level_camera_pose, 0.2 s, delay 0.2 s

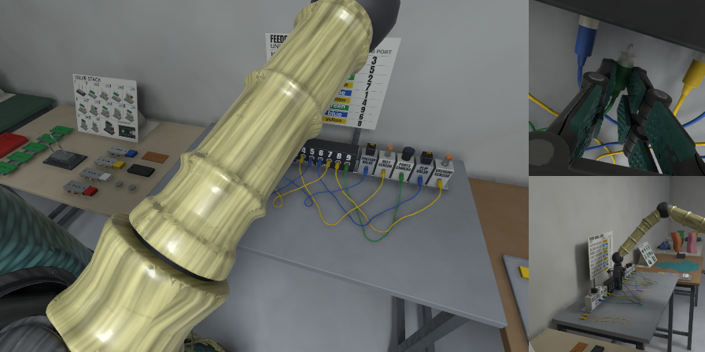R 32 654 749, 0 100 0, 94 0 -35, 14. Base. Camera 722, -5 70 71, 100 7 0
R508663437500600500594500465014 B500500500

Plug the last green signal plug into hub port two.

R508664439500600500594500465007
